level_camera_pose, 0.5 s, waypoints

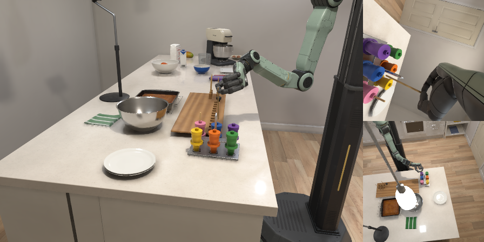R 147 331 1132, -90 35 -26, 27 -2 -96, 0, tips 22 47 129, 25 63 131, 9 54 75, -14 52 68. Base. Camera 588, 0 38 92, 100 0 0
R537583533410535474527498404000t500500500i500500500m500500500r500500500 B500500500

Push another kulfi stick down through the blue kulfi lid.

R537587533408530474527500404000t503517490i504484489m500500501
